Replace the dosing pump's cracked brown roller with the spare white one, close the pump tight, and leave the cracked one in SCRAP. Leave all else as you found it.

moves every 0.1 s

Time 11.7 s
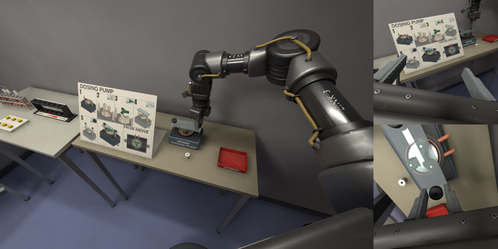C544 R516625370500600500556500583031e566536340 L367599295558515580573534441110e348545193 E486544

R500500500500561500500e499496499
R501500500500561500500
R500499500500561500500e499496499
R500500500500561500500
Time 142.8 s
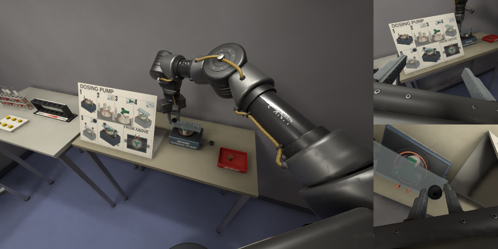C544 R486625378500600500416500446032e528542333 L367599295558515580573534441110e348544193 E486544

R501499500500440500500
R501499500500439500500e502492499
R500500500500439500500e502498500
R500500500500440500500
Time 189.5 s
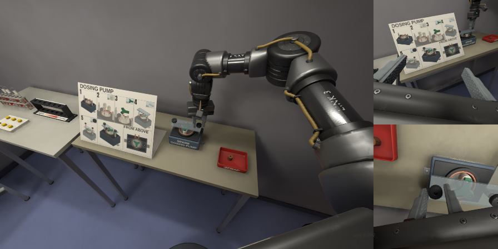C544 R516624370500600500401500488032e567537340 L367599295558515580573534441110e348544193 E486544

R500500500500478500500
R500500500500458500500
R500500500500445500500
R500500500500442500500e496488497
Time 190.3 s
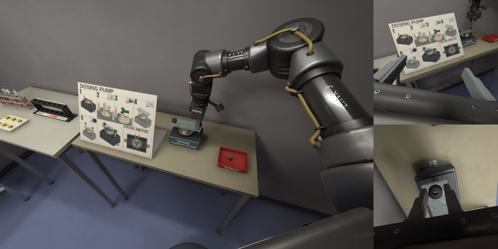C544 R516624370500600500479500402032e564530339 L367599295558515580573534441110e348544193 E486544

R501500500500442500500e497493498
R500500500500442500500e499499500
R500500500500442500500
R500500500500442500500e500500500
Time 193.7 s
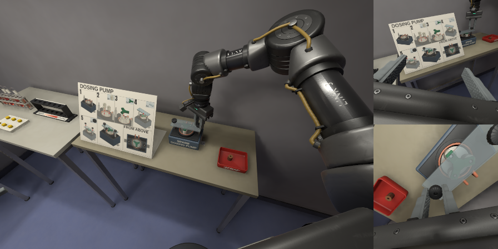C544 R517625370500600500443500582024e563528338 L367599295558515580573534441110e348544193 E486544

R499499500500557500500
R499499500500559500500
R499499500500559501500
R499499500500558501500
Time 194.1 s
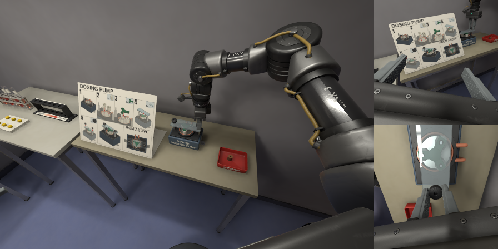C544 R516625370500600500517500599024e565533340 L367599295558515580573534441110e348544193 E486544

R499499500500558500500
R499499500500558500500e501501500
R499499500501559500500
R499499500501558500500e500496499
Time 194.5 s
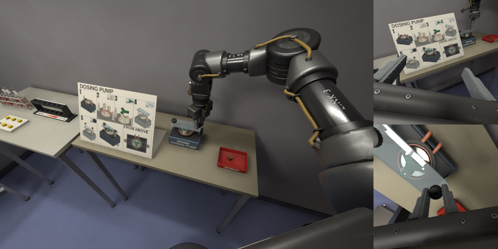C544 R516625370500600500581500559024e566535340 L367599295558515580573534441110e348544193 E486544

R499499500501559500500
R500500501501559500500e499499500
R500500501500559500500e500500500
R500499501500558500500e500496499
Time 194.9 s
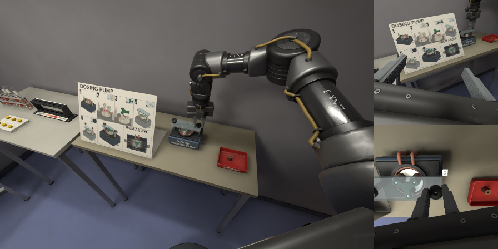C544 R516625370500600500599500484024e566536340 L367599295558515580573534441110e348544193 E486544

R500499501501558500500e501500500
R500499501501558500500e499499500
R500499500501559500500e500499500
R500499500500559500500e501500500
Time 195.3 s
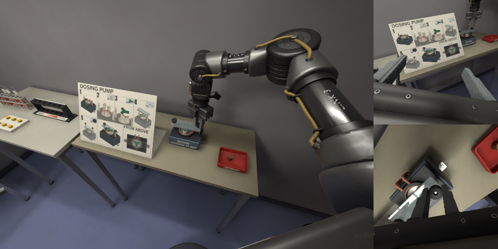C544 R516625370500600500560500420024e566535340 L367599295558515580573534441110e348544193 E486544

R500499500500559500500e500500500
R500499500500559500500e500500500
R500499500500558500500e498499500
R500499500500559500500e500500500
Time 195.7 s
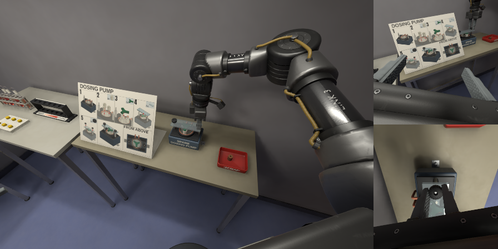C544 R516625370500600500485500401024e566536340 L367599295558515580573534441110e348544193 E486544

R500500500500559500500e498499500
R500499500500559500500
R500499500500559500500e499499500
R500499500500559500500
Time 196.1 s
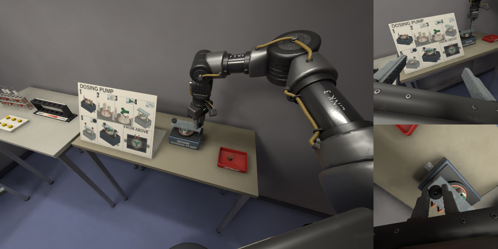C544 R516625370500600500420500440024e566536340 L367599295558515580573534441110e348544193 E486544

R500499500500555500500e499503501
R500499500500537500500
R500499500500516499500
hold
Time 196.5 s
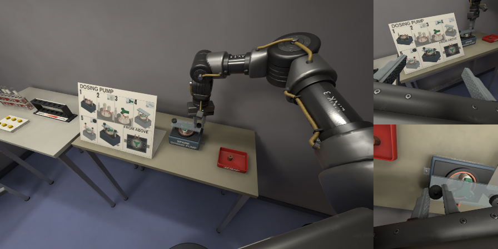C544 R516625370499600500401499488024e567537340 L367599295558515580573534441110e348544193 E486544

hold
R500499500500500500510
R500499500500500500508
hold
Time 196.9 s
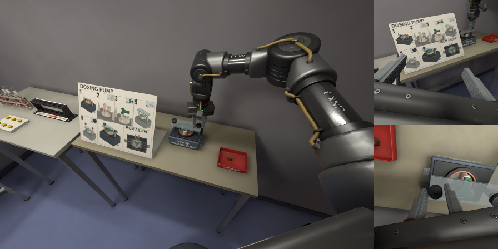C544 R516625370499600500401499489034e567537340 L367599295558515580573534441110e348544193 E486544

R500500499
R500501499500496499500
R500501500500478499500
R500500500500458500500
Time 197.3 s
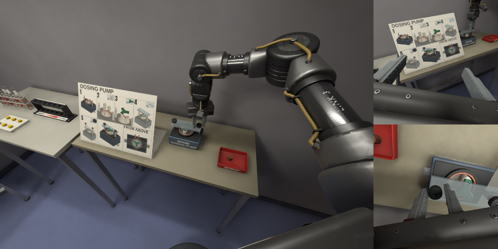C544 R516625370500600500402500479032e566537340 L367599295558515580573534441110e348544193 E486544

R501499500500445500500e497487497
R501500499500442500500
R501500500500441500500
R500500500500441500500
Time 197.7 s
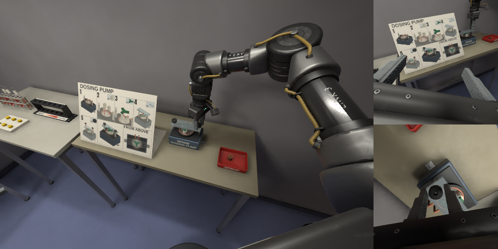C544 R516625370500600500443500418032e565533340 L367599295558515580573534441110e348544193 E486544

R500499500500442500500e494486496
R500500500500442500500e495490497
R500500500500441500500
R500500499500442500500e500500500
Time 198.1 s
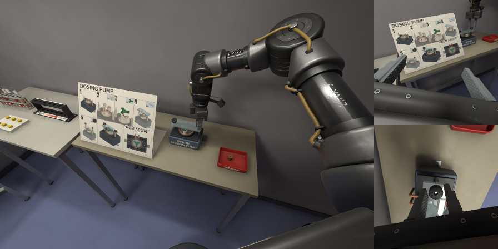C544 R516625370500600500517500401032e563529338 L367599295558515580573534441110e348544193 E486544

R500500500500441500500
R501500500500442500500e502503501
R500500500500441500500
R500500500500441500500e501502501
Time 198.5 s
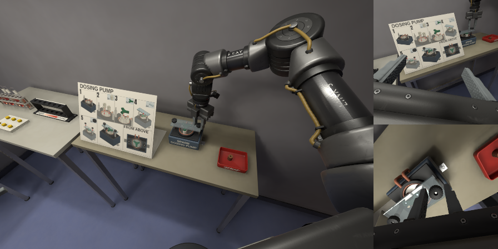C544 R516625370500600500581500442032e563529338 L367599295558515580573534441110e348544193 E486544

R500500500500441500500e500500500
R500500500500441500500e502503501
R501500500500441500500
R501499500500441500500e500500500
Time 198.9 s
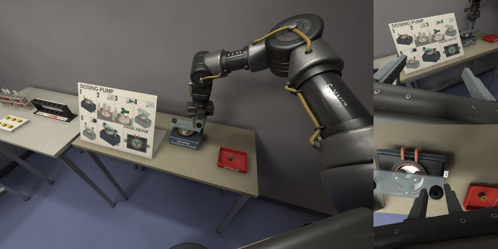C544 R516625370500600500599500517032e563529338 L367599295558515580573534441110e348544193 E486544

R500499500500442500500
R500500500500442500500e501501500
R500500500500442500500e501502501
R500500500500441500500
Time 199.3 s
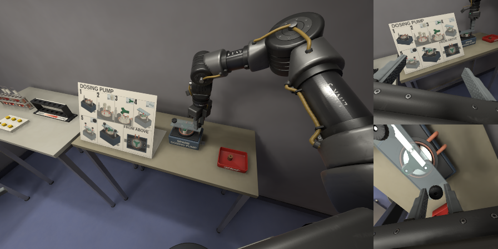C544 R516625370500600500559500581032e563529338 L367599295558515580573534441110e348544193 E486544

R500500500500441500500e500500500
R500500500500442500500
R500500499500442500500e502501500
R500499500500441500500e500500500
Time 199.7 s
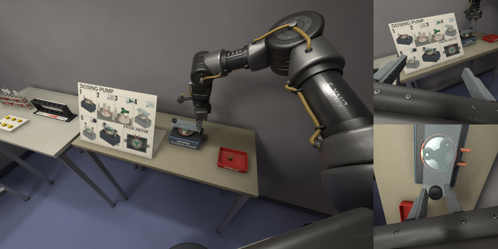C544 R516625370500600500484500599032e563528338 L367599295558515580573534441110e348544193 E486544

R501500500500442500500
R501500500500445500500
R500500500500463500500
R500499500500483500500
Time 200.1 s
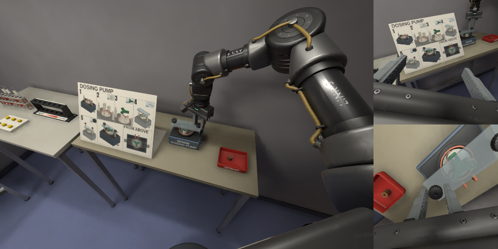C544 R516625370500600501425500566032e562526337 L367599295558515580573534441110e348544193 E486544

R500500500
R501500500500500500481
hold
hold
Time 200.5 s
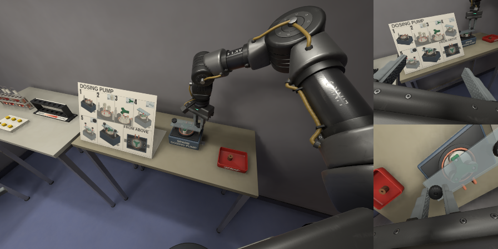C544 R516625370500600500423500564025e562526337 L367599295558515580573534441110e348544193 E486544

hold
hold
hold
R500500500500522500500
R500500500500543500500
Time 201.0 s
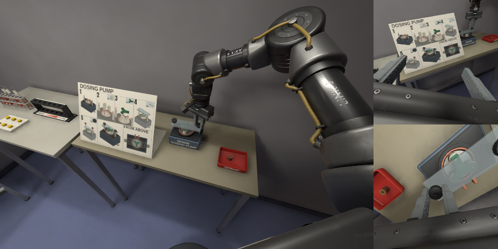C544 R516625370500600500428500569025e562527338 L367599295558515580573534441110e348544193 E486544

R500500500500557500500
R500500500500558500500
R500500500500559500500
R500500500500559500500
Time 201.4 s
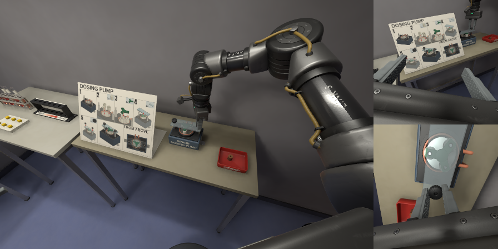C544 R516625370500600500497500600025e565532339 L367599295558515580573534441110e348544193 E486544

R500500500500558500500
R500500500500558500500
R500500500500558500500e502504501
R500500500500558500500e501500500
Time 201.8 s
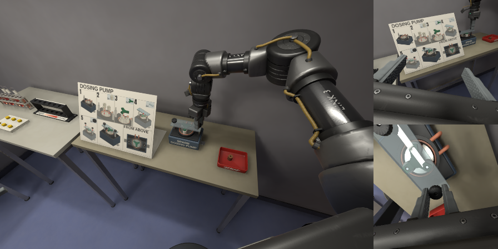C544 R516625370500600500568500573025e566536340 L367599295558515580573534441110e348544193 E486544

R500500500500558500500e500496499
R500500500500558500500
R500500500500558500500e500500500
R500500500501559500500e500499500
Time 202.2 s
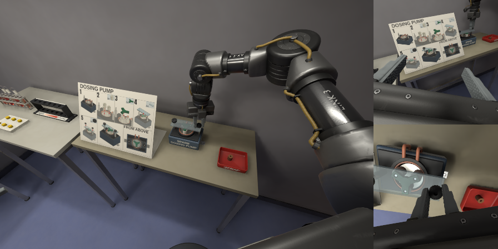C544 R516625370500600499600500505025e566536340 L367599295558515580573534441110e348544193 E486544

R500500500501559500500
R500500500500558500500e500500500
R500500500500559500500e500500500
R500500500500559500500e499497499
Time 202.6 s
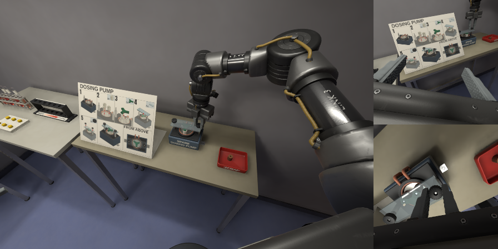C544 R516625370500600500574500433025e566536340 L367599295558515580573534441110e348544193 E486544

R500500500500559500500e500500500
R500500500500558500500e498499500
R500500500500559500500
R500500500500559500500e499500500
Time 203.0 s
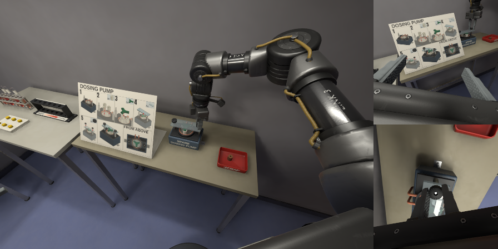C544 R516625370500600500515500401025e566536340 L367599295558515580573534441110e348544193 E486544

R500500500500559500500
R500500500500558500500e498496499
R500500500500559500500
R500500500500559500500e499499500
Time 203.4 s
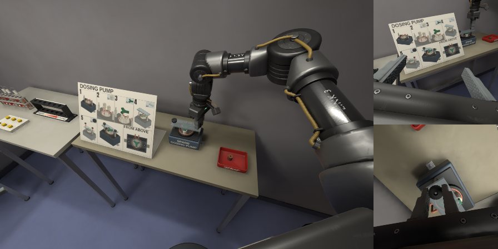C544 R516625370500600500433500425025e566536340 L367599295558515580573534441110e348544193 E486544

R500500500500559500500e500500500
R500500500500555500500
R500500500500537500500
hold
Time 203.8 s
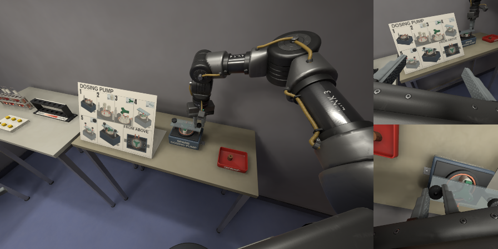C544 R516625370500600500401500485025e567537340 L367599295558515580573534441110e348544193 E486544

hold
hold
R500500500500500500510
R500500500500500500507
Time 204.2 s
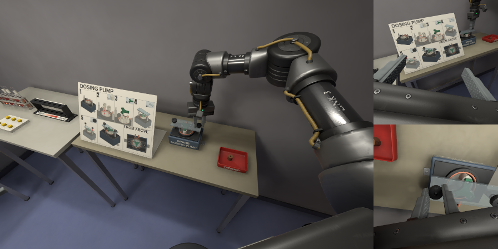C544 R516625370500600500401500488027e567537341 L367599295558515580573534441110e348544193 E486544

hold
hold
R500500500500496500500
R500500500500478500500
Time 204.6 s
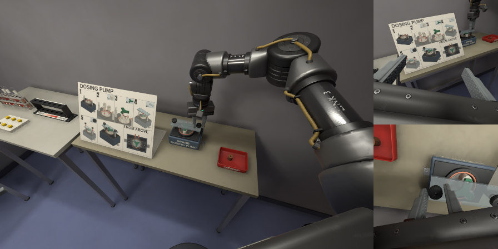C544 R516625370500600500401500487031e567537340 L367599295558515580573534441110e348544193 E486544

R500500500500458500500e496490498
R500500500500446500500
R500499500500442500500
R500499500500441500500
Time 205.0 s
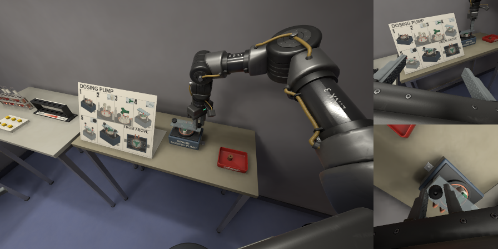C544 R516625370500600500428500431032e565533340 L367599295558515580573534441110e348544193 E486544

R500500500500441500500e495486496
R500500500500442500500
R501500500500441500500e497492498
R500499500500442500500
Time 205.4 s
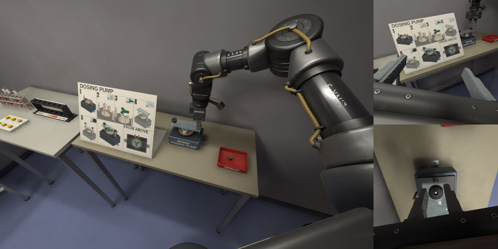C544 R516625370500600500498500400032e563529339 L367599295558515580573534441110e348544193 E486544

R501500500500442500500e501500500
R500500500500441500500
R500500500500441500500e502501500
R500500500500441500500
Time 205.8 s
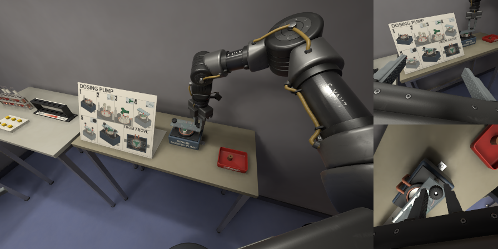C544 R516625370500600500569500427032e563529338 L367599295558515580573534441110e348544193 E486544

R500500499500441500500e502503501
R500500500500442500500
R500500500500441500500e502501500
R501500500500442500500e501500500
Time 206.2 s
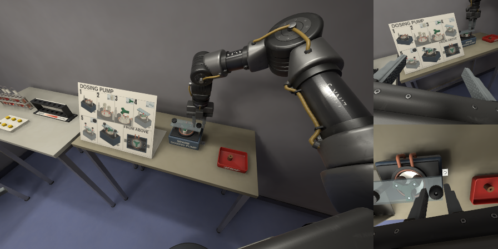C544 R516625370500600500600500497032e563529338 L367599295558515580573534441110e348544193 E486544

R500500499500441500500e502501500
R500500500500442500500e501500500
R500500500500441500500
R500500500500441500500e500500500
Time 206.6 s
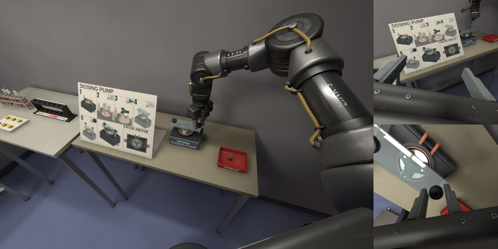C544 R516625370500600500573500568032e563529338 L367599295558515580573534441110e348544193 E486544

R500500500500441500500
R501500500500442500500e503503501
R501499500500441500500
R501500500499442500500e502503501
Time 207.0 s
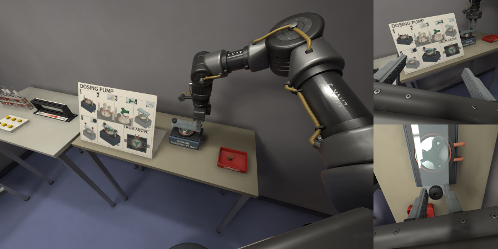C544 R516625370500600500504500600032e563529338 L367599295558515580573534441110e348544193 E486544

R500500500499442500500
R500500500500441500500e501503501
R500499500500445500500
R500500500500463500500
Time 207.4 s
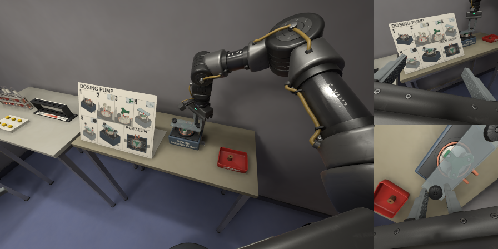C544 R516625370500600500440500580032e563529338 L367599295558515580573534441110e348544193 E486544

R500500500500484500500
hold
R500500500500500500481
hold
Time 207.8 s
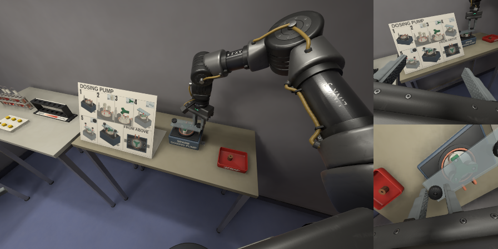C544 R516625370500600500423500564031e563528338 L367599295558515580573534441110e348544193 E486544

hold
hold
hold
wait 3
R500500500500522500500
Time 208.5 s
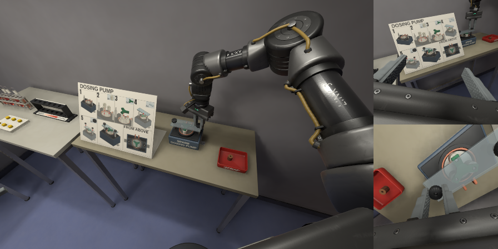C544 R516625370500600500423500564024e562528338 L367599295558515580573534441110e348544193 E486544

R500500500500543500500
R500500500500557500500
R500500500501559500500
R500500500501559500500
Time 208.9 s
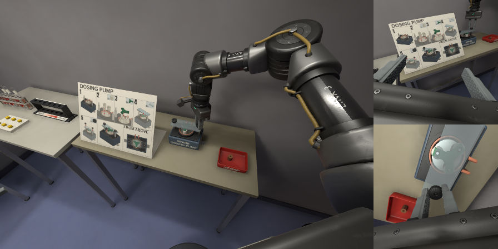C544 R516625370500600500477500597024e564532339 L367599295558515580573534441110e348544193 E486544

R500499500501559500500
R500500500501559500500
R500500500501558500500e501504501
R500500500501558500500e500499500
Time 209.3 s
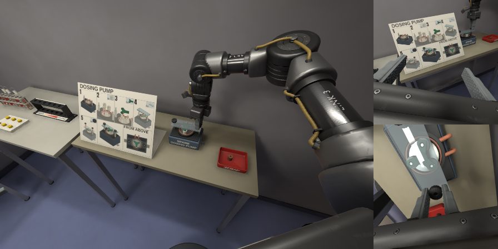C544 R516625370500600500553500585024e566536340 L367599295558515580573534441110e348544193 E486544

R500500500500558500500e499496499
R500500500500559500500
R500500500500559500500e500500500
R500500500500559500500
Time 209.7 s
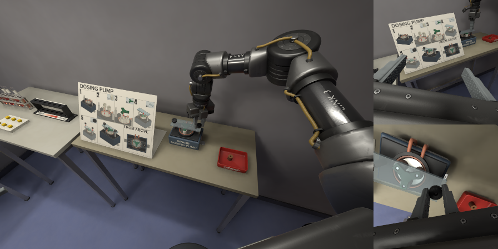C544 R516625370500600500597500523024e566536340 L367599295558515580573534441110e348544193 E486544

R500500500500558500500e499496499
R500500500500559500500
R500500500500559500500e499496499
R500500500500559500500
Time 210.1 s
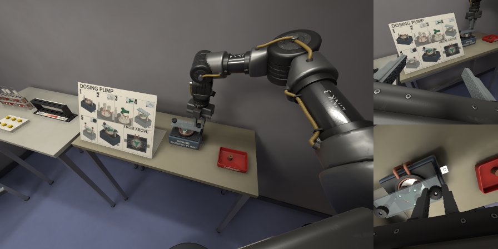C544 R516625370500600500586500449024e566536340 L367599295558515580573534441110e348544193 E486544

R500500500500559500500e498499500
R500500500500559500500e500500500
R500500500500559500500e498498500
R500500500500559500500e499500500
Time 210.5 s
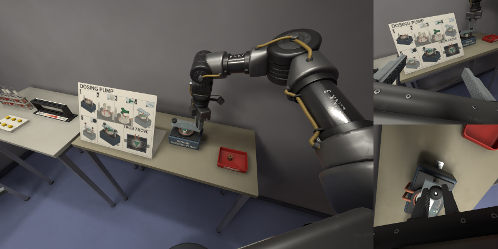C544 R516625370500600500524500403024e566536340 L367599295558515580573534441110e348544193 E486544

R499500500500558500500e499500500
R500500500500558500500e499500500
R499500500500559500500
R500500500500559500500e499500500
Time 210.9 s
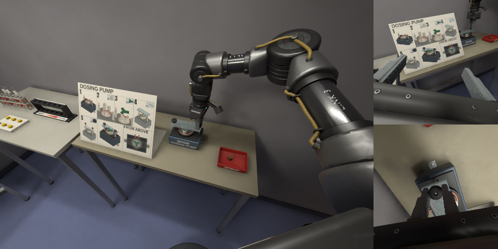C544 R516625370500600500458500409024e566536340 L367599295558515580573534441110e348544193 E486544

R500500500500560500500
R500500500500560500500e500500500
R500500500500557500500e501501500
R500500500500538500500
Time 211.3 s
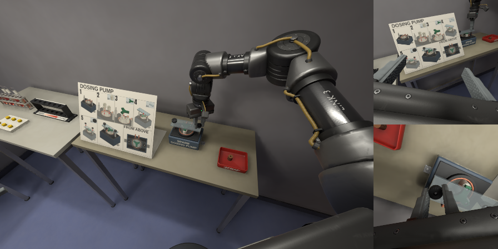C544 R516625370500600500404500472025e566536340 L367599295558515580573534441110e348544193 E486544

R500500500500518500500
hold
hold
R500500500500502500513
